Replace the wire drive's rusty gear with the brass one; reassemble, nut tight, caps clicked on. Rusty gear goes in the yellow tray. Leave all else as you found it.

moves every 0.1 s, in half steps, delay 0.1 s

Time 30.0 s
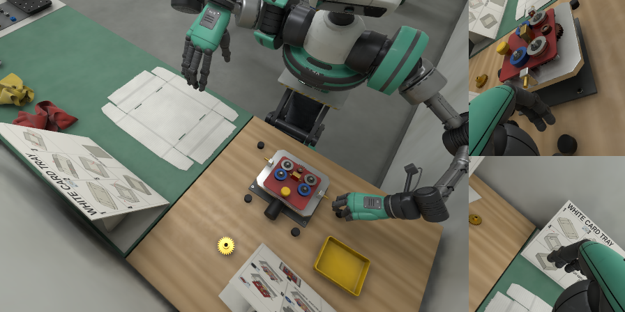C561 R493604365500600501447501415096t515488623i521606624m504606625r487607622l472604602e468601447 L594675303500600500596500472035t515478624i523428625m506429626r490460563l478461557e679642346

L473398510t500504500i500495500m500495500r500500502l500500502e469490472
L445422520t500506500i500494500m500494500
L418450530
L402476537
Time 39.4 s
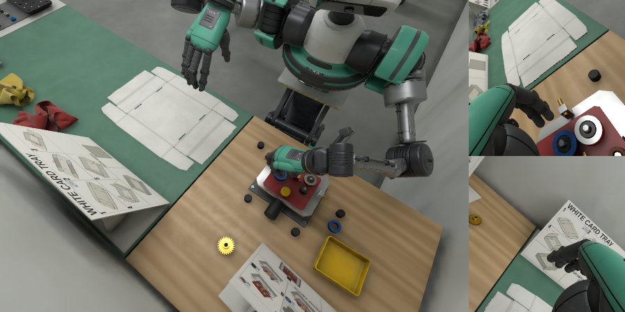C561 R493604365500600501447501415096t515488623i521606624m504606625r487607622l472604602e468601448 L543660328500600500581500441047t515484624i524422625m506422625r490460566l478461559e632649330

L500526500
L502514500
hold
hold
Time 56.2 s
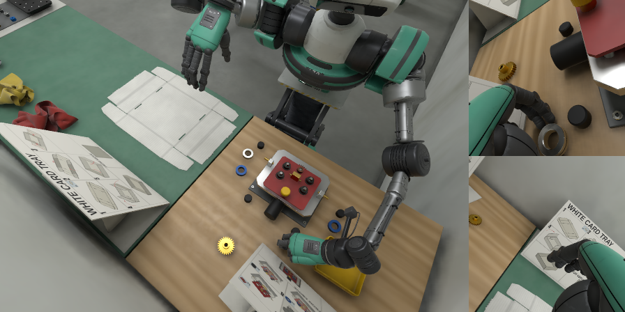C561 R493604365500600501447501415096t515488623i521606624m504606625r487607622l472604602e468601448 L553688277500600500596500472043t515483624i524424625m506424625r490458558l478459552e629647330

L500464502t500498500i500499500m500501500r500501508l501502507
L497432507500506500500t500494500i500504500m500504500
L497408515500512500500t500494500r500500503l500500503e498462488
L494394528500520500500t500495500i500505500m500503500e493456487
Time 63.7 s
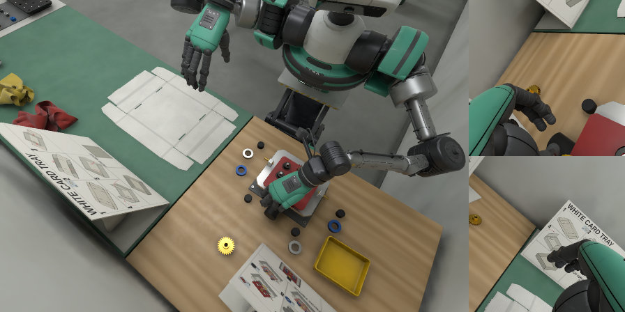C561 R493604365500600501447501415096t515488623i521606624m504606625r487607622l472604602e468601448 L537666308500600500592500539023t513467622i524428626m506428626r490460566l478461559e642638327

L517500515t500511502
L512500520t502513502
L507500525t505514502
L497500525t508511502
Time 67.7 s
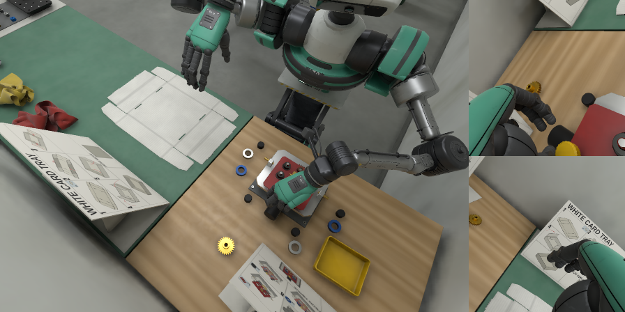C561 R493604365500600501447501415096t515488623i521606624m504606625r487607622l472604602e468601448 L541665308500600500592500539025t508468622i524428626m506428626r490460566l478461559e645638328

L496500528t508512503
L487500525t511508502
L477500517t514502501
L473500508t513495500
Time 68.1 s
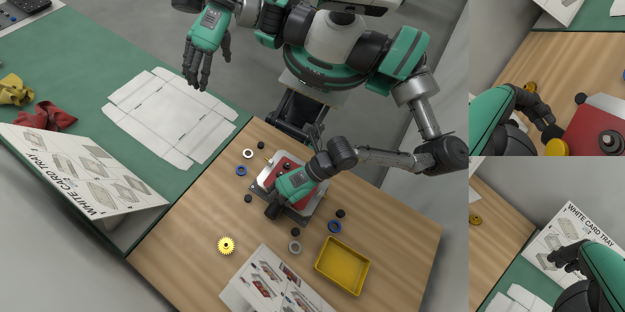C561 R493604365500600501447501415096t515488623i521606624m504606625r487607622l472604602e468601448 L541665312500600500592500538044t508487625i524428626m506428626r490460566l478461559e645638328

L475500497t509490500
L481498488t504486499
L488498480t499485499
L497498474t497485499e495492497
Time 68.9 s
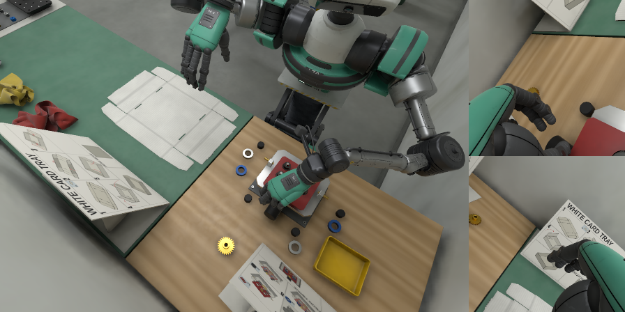C561 R492604365500600501447501415096t515488623i521606624m504606625r487607622l472604602e468601448 L536665309500600500592500538025t526468623i524428626m506428626r490460566l478461559e641637327

L529502502t486511502
L532504514t488515502
L532504528t493519503
L528502537t499518503
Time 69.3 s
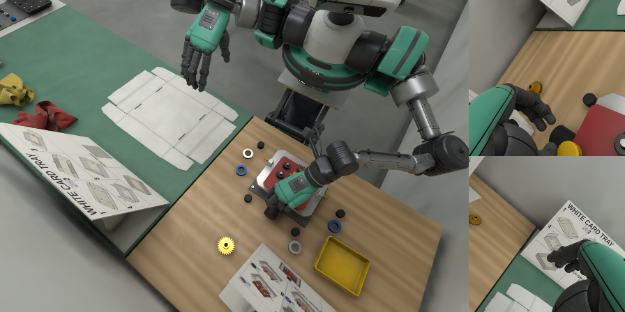C561 R493604365500600501447501415096t515488623i521606624m504606625r487607622l472604602e468601448 L541665308500600500592500539024t509467622i524428626m506428626r490460566l478461559e646637328

L518498527t504509502
Lt506500501
L500500500t506496500
Lt504496500
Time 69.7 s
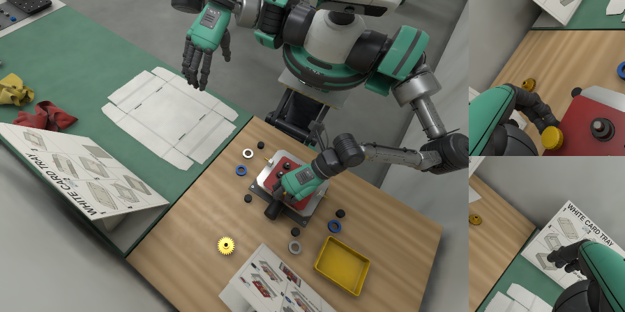C561 R493604365500600501447501415096t515488623i521606624m504606625r487607622l472604602e468601448 L545665313500600500592500538040t511483625i524428626m506428626r490460566l478461559e650637329

hold
hold
L500498502500512500500t500496500i500503500m500504500
L498496502500520500500t500494500i500506500m500506500
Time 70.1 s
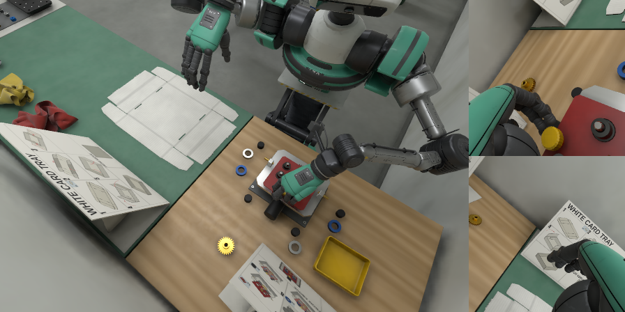C561 R493604365500600501447501415096t515488623i521606624m504606625r487607622l472604602e468601448 L545665313500600500592500538036t515479625i524428626m506428626r490460566l478461559e650637329

L498498502500516500500t500494500m500506500
Lt500494500i500506500m500506500
L500500502500502500500t500494500i500506500m500506500
L502500502500494500500t500499499i500506500m500501499
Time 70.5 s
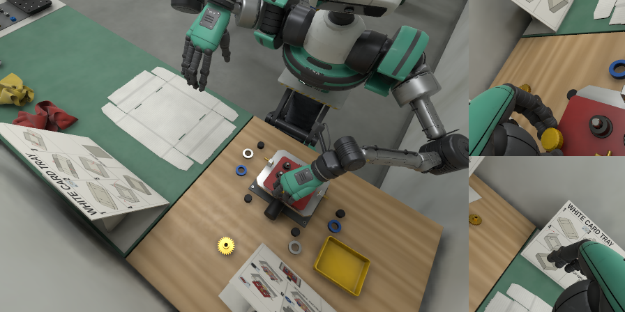C561 R493604365500600501447501415096t515488623i521606624m504606625r487607622l472604602e468601448 L545665313500600500596500529024t515473625i524435626m506434626r490460566l478461559e650637329

L502500502500462500500t501495498i499502499m500504498
L502500502500424498500t501488497i499505498m500507497r500500498l501500499
L500500502500402498500t502482495i498508497m499511496r500500497l501500497e465496491
L500498500498398500500t502482495i498509497
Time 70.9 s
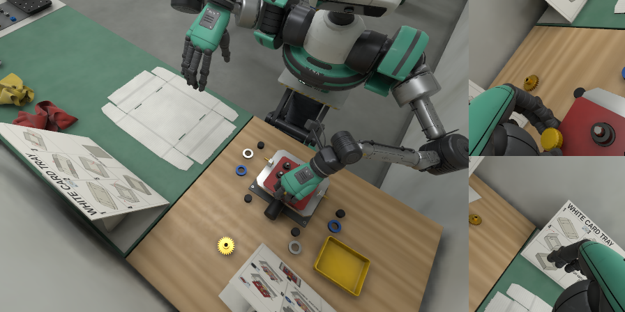C561 R493604365500600501447501415096t515488623i521606624m504606625r487607622l472604602e468601448 L545665313500600500586500552021t515471624i524436626m507435626r490460565l478461559e649637329

L500498500498398500500i498509497m499512495r500500497l501500497
L500498500498396498500m500511496r500500497
L500498500500396498500l500500498e409488493
L502498502500398498500t502483495r500500497l500500498e412454492
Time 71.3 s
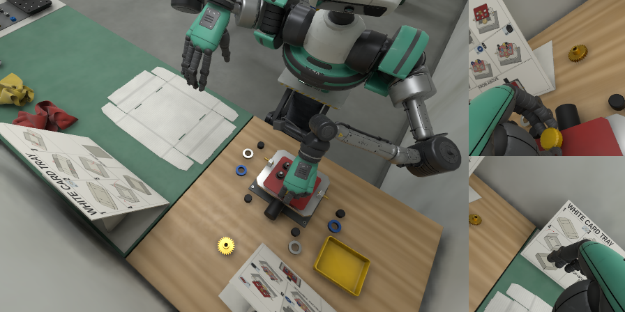C561 R493604365500600501447501415096t515488623i521606624m504606625r487607622l472604602e468601448 L545665313499600500531500595020t515471624i524436625m506435626r491460561l479461555e636638327

L500500502500398498500e419412493
L502498502500404498500r499499497l500499498e427388501
L504496501500436498500e452416504
hold
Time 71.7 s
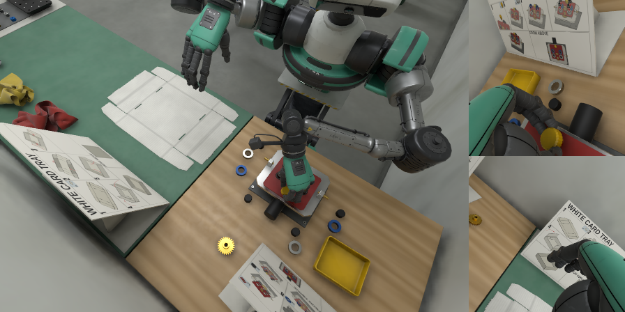C561 R493604365500600501447501415096t515488623i521606624m504606625r487607622l472604602e468601448 L545665313499600500463500593020t515470624i524436625m506435626r490460558l479460553e620623326

L502498502500494500500r500499499l500499499
hold
L502498502
Lt500483495r500498499l500499499
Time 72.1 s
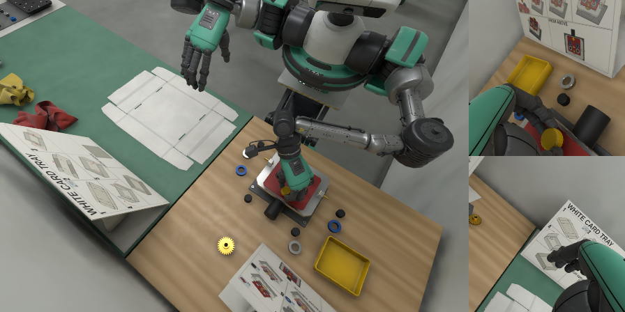C561 R493604365500600501447501415096t515488623i521606624m504606625r487607622l472604602e468601447 L545665313500600500451500587020t516471624i524436625m507436626r490459557l478459552e617619326

L500498502500500500500
hold
hold
L502498502
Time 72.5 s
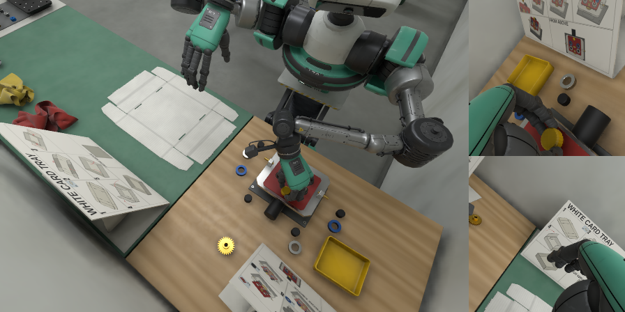C561 R493604365500600501447501415096t515488623i521606624m504606625r487607622l472604602e468601447 L545665313500600499451501587020t516471624i524436625m506436626r490457556l478458551e617619326

L502498502500504500500t500490497i499505498m500506497
L502498502500508500500t500498500i500501500m500501500e510492498
L502498502502528502500t500501500i500499500m500499500e526484497
L502498502502568502500t500501500i500499500m500498500
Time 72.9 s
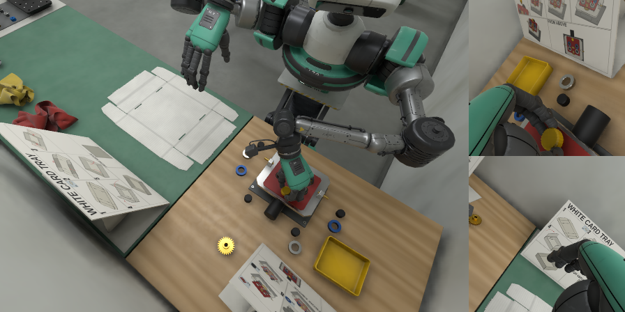C561 R493604365500600501447501415096t515488623i521606624m504606625r487607622l472604602e468601447 L545665313500600499454501589022t516472625i524435626m507435626r490457556l478458551e617618326

L502498502502602502500t499502500i500498500m500498500
L502500502500616500500t499502500i500498500m500498500e607498496
L500498502500620502500t499506500i500494500m500494500r500502502l500501502
L500498500500620502500t499505499m500495499r500501504l500501503
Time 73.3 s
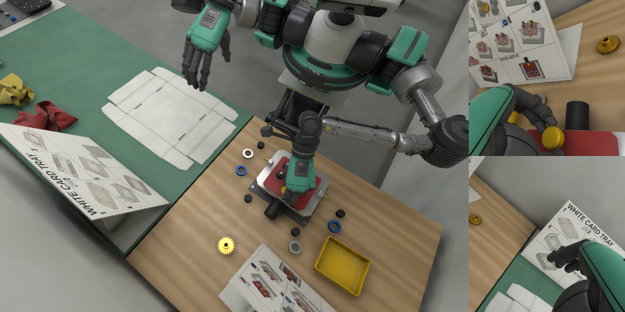C561 R493604365500600501447501415096t515488623i521606624m504606625r487607622l472604602e468601448 L545665313501600500519500598027t516474625i524432626m507432626r490457556l478458551e632616325

L500498500501620504500t500503500r500503504l500502503e595510515
L500498500501616504500t500501500i500499500r500501506l501502505
L500496500501610504500r500500504l501501503
L500496498501606504500r500500504l500500503
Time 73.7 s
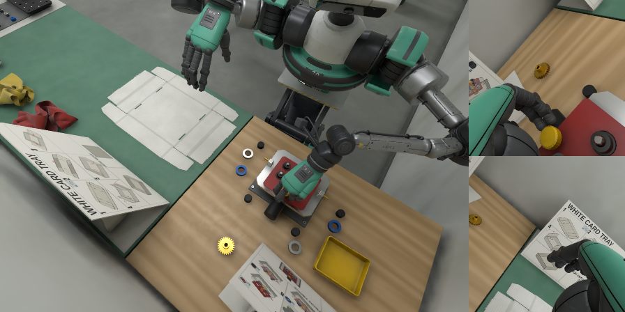C561 R493604365500600501447501415096t515488623i521606624m504606625r487607622l472604602e468601447 L545665314502600501584498554036t515479625i524428626m507428625r490460562l478460556e650618327

L499496496501604504500l500500502
L499498496501606504500r500500502
L498498498501608504500r500500502l501500501
L498500500500610502500l501500501e432518486
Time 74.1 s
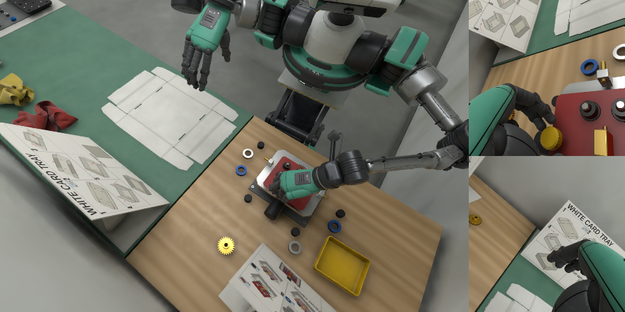C561 R493604365500600501447501415096t515488623i521606624m504606625r487607622l472604602e468601447 L545665314501600500599499484036t515479625i524428626m507428625r490460565l478461558e651622327

L498498500500614502500t500499500i500502500
L498498500500618502500t500494500i500506500m500505500
L498500500502618500500i500506500e381500499
L498500500502590500500t500495500i500506500m500505500
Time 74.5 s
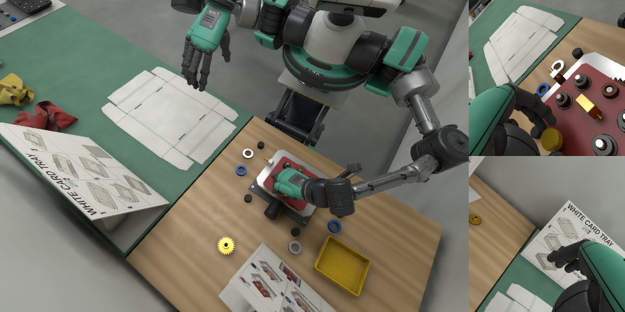C561 R493604365500600501447501415096t515488623i521606624m504606625r487607622l472604602e468601447 L545664314499600500557500418030t515476625i524431626m507431625r490460566l479461559e635625325

L500498500500546498500t500495500i500506500m500505500
Lt499500500i500506500m500505500
Lm500505500
L500500500500470500500t500494499i499504499m500502499r500500499
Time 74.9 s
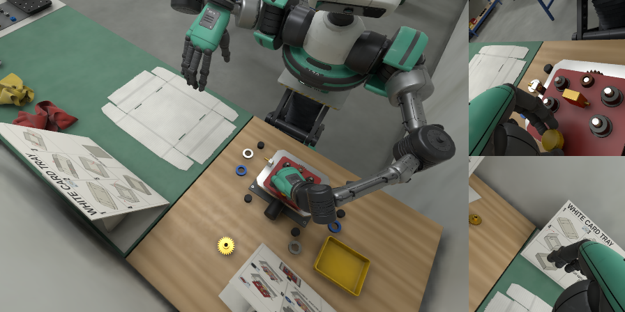C561 R493604365500600501447501415096t515488623i521606624m504606625r487607622l472604602e468601447 L545664314500600500530500405023t515474625i524437626m507435626r490460566l479461559e622625325

L500500498500426500500t501486497i498506498m500504498r500500497l500500498
L503500497500392500500t502479494i498508497m499506497e610500499
L504498499500382500500m499507497r500500497l500500497
L502498500500382500500t503483495i498510497m499508497r500500497
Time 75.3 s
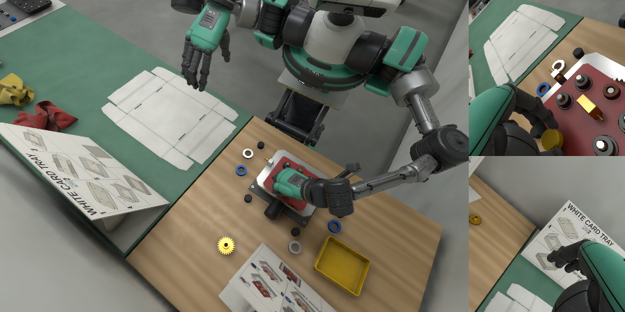C561 R493604365500600501447501415096t515488623i521606624m504606625r487607622l472604602e468601447 L545665313501600500574499432020t514471624i524437626m506435625r490460564l479460557e634625325

L500498500498386502500m500509496r500500497l501499498e585478515
L500498500498390502500r500500497l501499498
L500498502498396502500r500500497l500499498
L500498502500398500500
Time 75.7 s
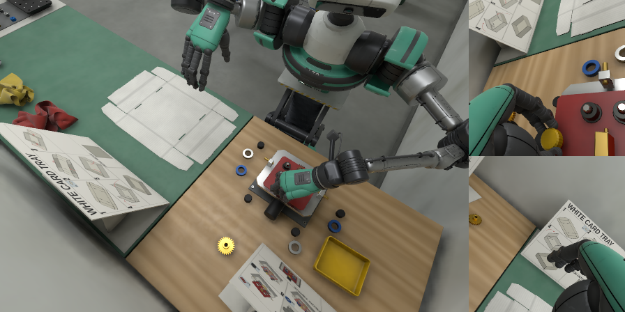C561 R493604365500600501447501415096t515488623i521606624m504606625r487607622l472604602e468601447 L545665314500600500600500504020t515471624i524437626m506435625r491460560l479460554e651621327

L500498502500394500500r500499497l500500498e491494498
L500498502500388498500
L500498502498384498500l500499498
L500498500498380498500r499499499
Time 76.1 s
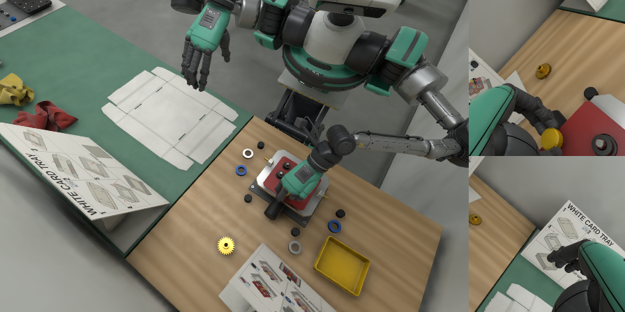C561 R493604365500600501447501415096t515488623i521606624m504606625r487607622l472604602e468601447 L545665314500600501571499570020t515471624i524437626m506435625r491459557l479459552e650619327

L500498500498380498500e397480489
L500498500497378497500
L500498502499378496500r500498499e382468505
L500500502499378496500e389442517
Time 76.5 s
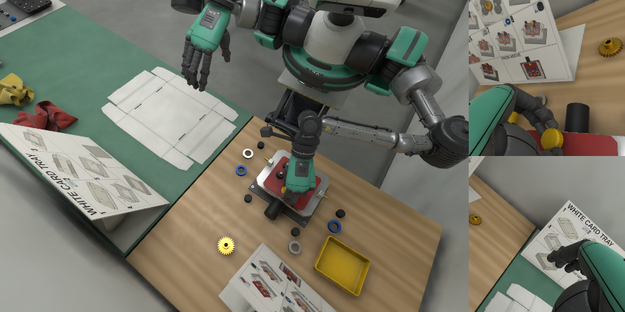C561 R493604365500600501447501415096t515488623i521606624m504606625r487607622l472604602e468601447 L545665313499600501496499600020t516471624i524437626m506436625r490458556l478458551e632617325

L502498502499380496500e394428529
L502496502499384496500e404432537
L502496500500422498500e438458527
L500496500498466498500
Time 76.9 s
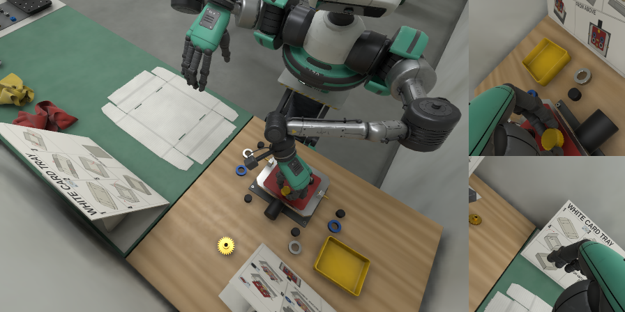C561 R493604365500600501447501415096t515488623i521606624m504606625r487607622l472604602e468601447 L545665313500600500425499566020t516471624i524437626m506436625r490457556l478458551e611605329

L502498502
hold
hold
L500498500t501483495m500507498
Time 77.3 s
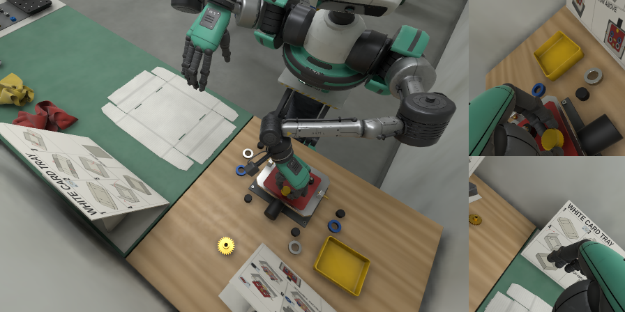C561 R493604365500600501447501415096t515488623i521606624m504606625r487607622l472604602e468601448 L545664313500600499421500561020t516471624i524437626m506436625r490457556l478458551e608603331

L502494500e502492502
L502492500e497484505
L500490502e497480505
L498492500e497484507
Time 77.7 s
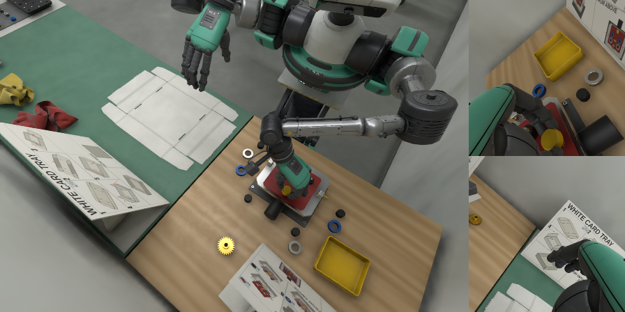C561 R493604365500600501447501415096t515488623i521606624m504606625r487607622l472604602e468601447 L545664313500600500421500561020t515471624i524437626m506436625r490457556l478458551e608601332

L500494500
hold
hold
hold
hold
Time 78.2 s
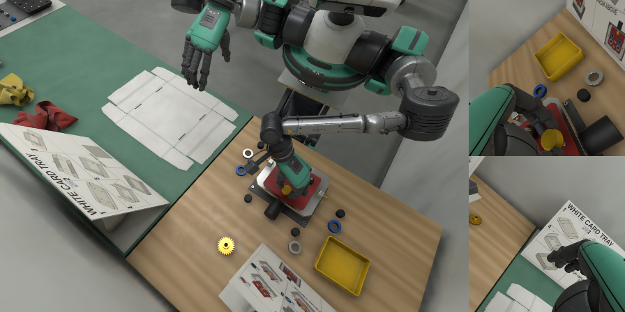C561 R493604365500600501447501415096t515488623i521606624m504606625r487607622l472604602e468601447 L545663313500600500421500561020t515471624i524437626m506436625r490457556l478458551e608599332

L500480500e501484506
L504460499e505462513
L528454486500510500500e532442514
L558460473500520500500e566446504
L586478461502528500500e600468491
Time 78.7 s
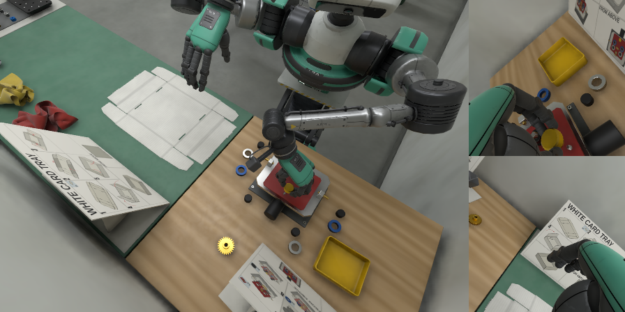C561 R493604365500600501447501415096t515488623i521606624m504606625r487607622l472604602e468601447 L546657313500600499422500563020t515471624i524437626m506436625r490457556l478458551e610593334

L597492455502532500500e616488488
L600500452502534500500
L600502452500534500500
L599508454500534500500
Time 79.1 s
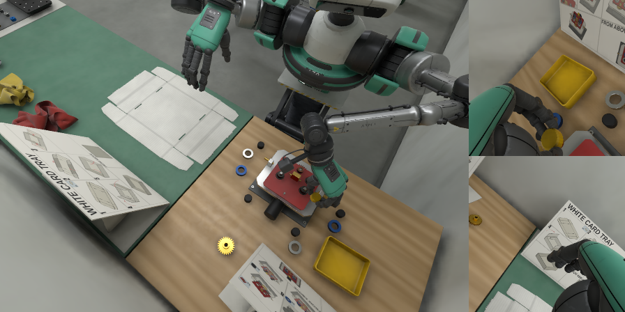C561 R493604365500600501447501415096t515488623i521606624m504606625r487607622l472604602e468601447 L565655304500600500437500578020t515471624i524437626m506436625r490457556l478458551e632589333

L597518457500534500500
L593536458500534500500e619558513
L589548459500530500500e610572518
L586560461500528500500e599580524
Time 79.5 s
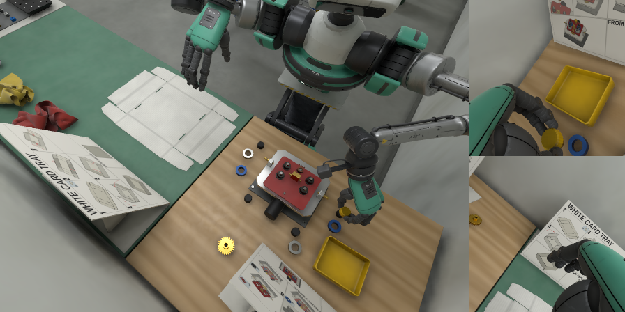C561 R493604365500600501447501415096t515488623i521606624m504606625r487607622l472604602e468601447 L584658295500600500458499591020t515471624i524437626m506436625r490457556l478458551e657597334

L582564462498528500500e591582532
L578568465498528498500
L571568469498524500500
L547568480500516500500
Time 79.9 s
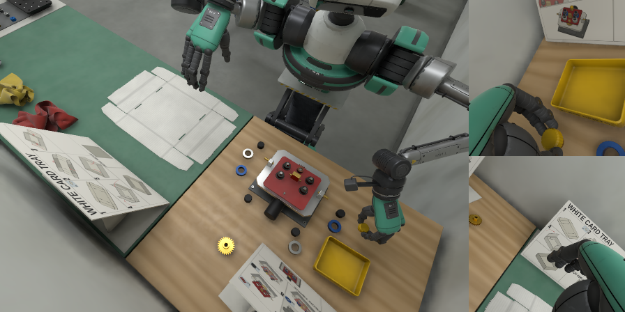C561 R493604365500600501447501415096t515488623i521606624m504606625r487607622l472604602e468601448 L601671287500600500477500597020t515471624i524437626m506436625r490457556l478458551e676612340

L521562492t501488497i499508498m500506498
L503548497t500496499i500503499m500502499
L498532500t500501500i500499500m500499500
L500516500t500501500
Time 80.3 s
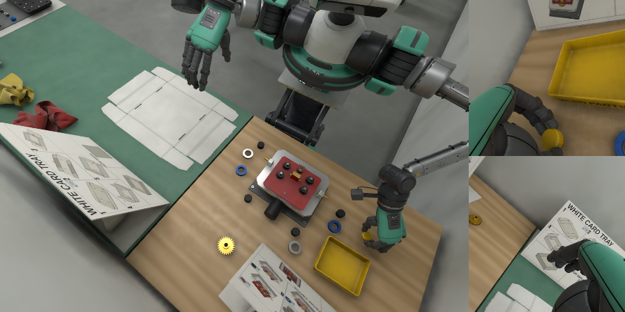C561 R493604365500600501447501415096t515488623i521606624m504606625r487607622l472604602e468601448 L607683284500600501484499599021t515472625i524437626m506435625r490457556l478458551e680617343

Lt500501500i499498500m500498500
Lt500502500i500497500m500497500
Lt500505500i500493500m500494500r500501501l500501501
Lt500506500i500493500r500501502l500500503
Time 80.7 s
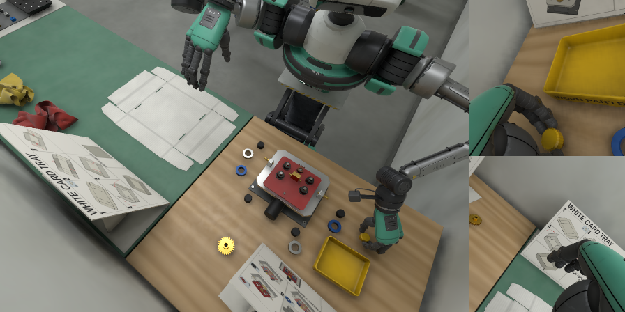C561 R493604365500600501447501415096t515488623i521606624m504606625r487607622l472604602e468601447 L607685284500600500484500599025t515474625i524434626m506433625r490457556l478458551e680618343

Lt500503500r500502506l500501504
Ri501500500r500494501l500499500 Li500499499r500501504l501503504
Ri502500500m501500500r500467498l502482507 Lr500502507l501502505
Rm502500500r502438474l505451500 Lr500501505
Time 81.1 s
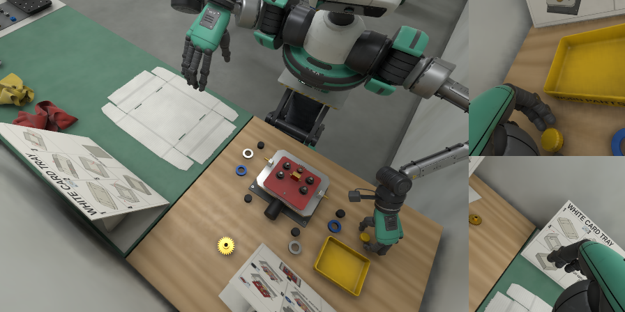C561 R493604365500600501447501415096t515488623i521606624m504606625r487605622l472604602e468601447 L607686284500600500484500599036t515479625i524428626m506428625r490459561l478460555e680618343

Ri502500500m502500500r502445453l507438474 Lr500501503
Rr503470452l505457455 Lr500500502l500500501
Rl503485459 Ll500500501
Rl500500480
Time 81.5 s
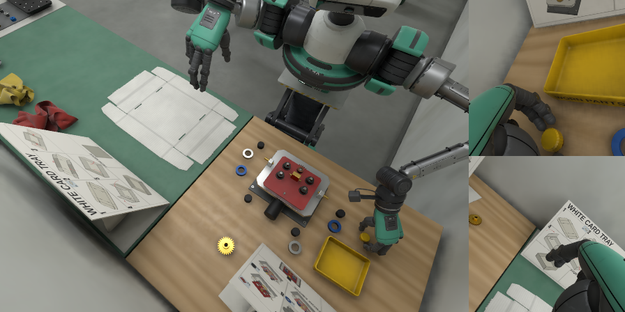C561 R493604365500600501447501415096t515488623i524605624m506606625r490540579l478539580e468601447 L607686284500600500484500599035t515478625i524428625m506428625r490460565l479461559e680618343

hold
R507504496t500505501i500492501m500495500r500501496l500500498 L500488500
R520516488t500510501i500486501m500489500 L500468500
R540530475500502500500t500512501i500486500m500488500 L498450500
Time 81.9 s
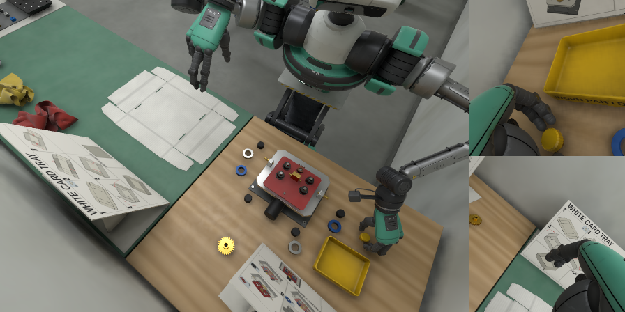C561 R493604365500600501447501415096t515489623i524603625m506605625r490539569l478539560e468601447 L607685284500600500484500599035t515478625i524428625m506428625r490460566l478461559e680618343

R560546463t500513500i500489500m500488500 L500446500
R574556452500504500500t500512500i500488500m500488500 L500456500
R579562448t500513500i500487500m500488500 L500476500
R581562448500504500500t500513500i500488500m500488500e521498436 L500494500500500500500
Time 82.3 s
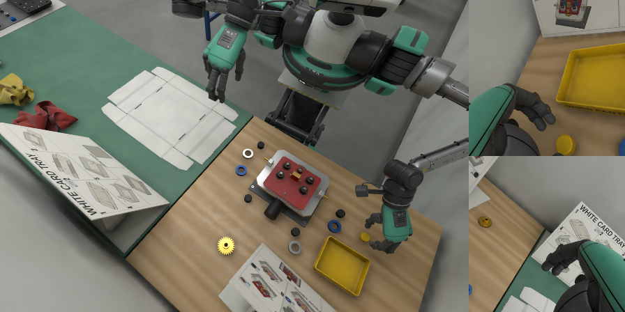C561 R504612358500600501446501416068t515505624i524586625m506589625r490540566l478539560e470602439 L607675284500600500484500599035t515478625i524428625m506428625r490460566l478461559e681617344

R581564448t500512500i500488500m500488500 L500500500
R581562448498504500500t500510500i500495500m500488500
R581562448t500509500i500495500m500493500
R581564448498502500500t500502500i500497500m500495500
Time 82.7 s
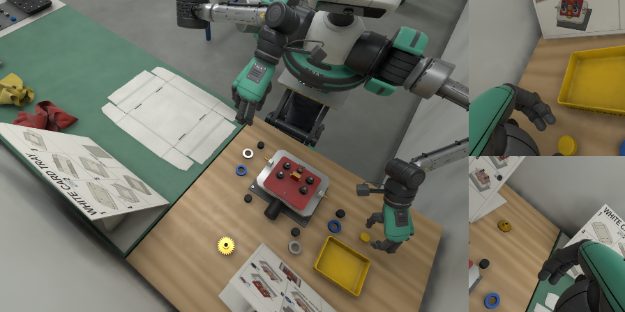C561 R520625348500600501444501417038t515520624i524571625m506574625r490540566l478539560e475602425 L607674284500600500484500599035t515478625i524428625m506428625r490460566l478461559e681617344

R579564448500502500500t500503500m500497500
R579562450498504500500t500503499i500498499m500497499e553510430
R579562450t501515496i499493498m500493497r500500498l501500498e557512433
R579562450498504500500t500501500i500499500m500499500r501500500l501500500e562512436
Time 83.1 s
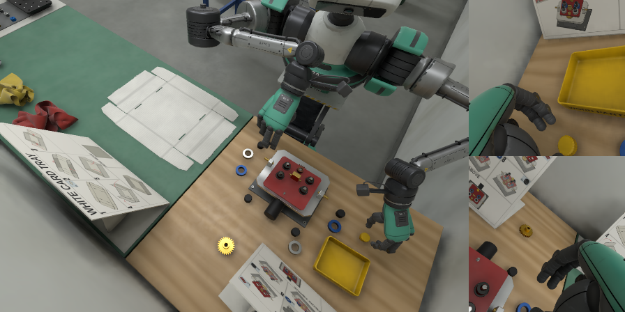C561 R536638338500600501442501419029t515524624i524568625m506568625r490540566l478539560e484604410 L607675284500600500484500599035t515478625i524428625m506428625r490460566l478461559e681617344

R579560450t501508498i499496499m500496499r500500499l501500499
R567558459500502498500t499494502i500504501m500503502r500500501l500500501
R541548473
R518536488
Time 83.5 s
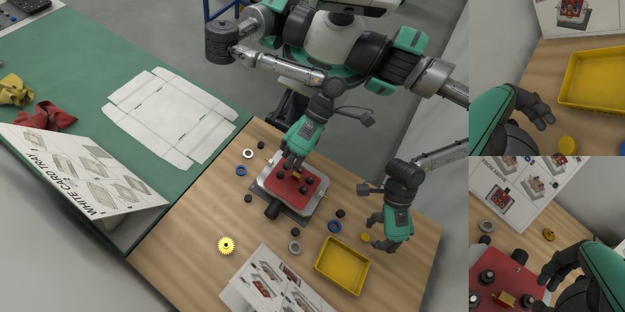C561 R552650328499600501440500420018t516532623i523564624m506565624r490540565l479539559e497608398 L607675284500600500484500599035t515478625i524428625m506428625r490460566l478461559e681617344

R503516497498500500500
R500504500
hold
hold
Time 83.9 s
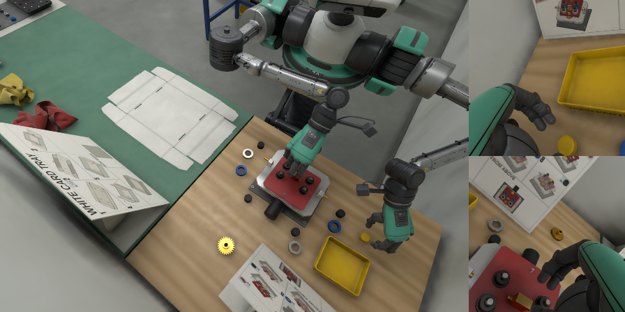C561 R554655326500600500440500420026t515526624i523568625m506568626r490540566l479539560e499610396 L607674284500600500484500599035t515478625i524428625m506428625r490460566l478461559e681617344

hold
R503514503
R505530505500498500500
R507546505
